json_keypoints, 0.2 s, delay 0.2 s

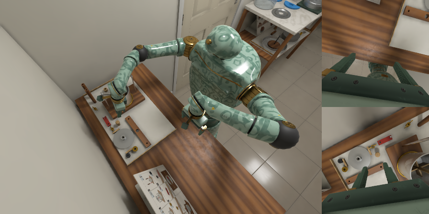R 655 -190 184, 24 -5 -97, -21 -98 0, 45. L 400 139 248, -1 0 -100, 1 -100 0, 110. Base. Camera 709 316 1004, -28 -40 -87, -80 61 -2
{"right": {"points": [625.9, -183.4, 300.5, 661.5, -158.4, 184.1, 647.6, -221.5, 184.3]}, "left": {"points": [400.6, 138.9, 367.6, 400.3, 74.3, 247.4, 399.1, 204.3, 247.8]}, "base": [0.0, 0.0, 0.000]}

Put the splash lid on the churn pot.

{"right": {"points": [643.2, -116.7, 234.3, 696.9, -83.6, 126.5, 694.0, -153.1, 126.1]}, "left": {"points": [400.6, 139.0, 367.5, 400.2, 74.3, 247.3, 399.1, 204.3, 247.7]}, "base": [0.1, 0.2, 0.000]}
